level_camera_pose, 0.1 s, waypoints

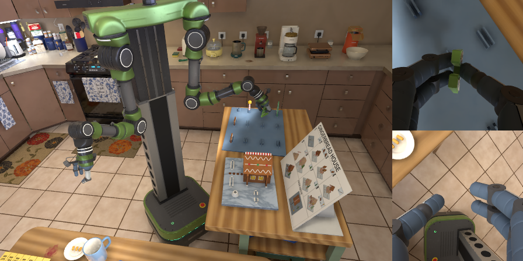R -566 782 796, -45 89 4, -62 -34 70, 29, tips 0 -24 146, 12 22 147, -12 23 147. L 377 801 1319, 35 86 38, 63 8 -77, 2, tips 0 9 145, 12 -10 147, -12 -10 147. Base. Camera 942, -3 57 82, 100 6 0
R359695449455589504438466570029t500500500i500500500m500500500 L594700580535586538563508423002t500500500i500500500m500500500 B500500500

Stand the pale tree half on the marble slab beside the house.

R359695449455589503437466570029 L593697568541586530547508412000t500491496i500507497m500508497 B500500499
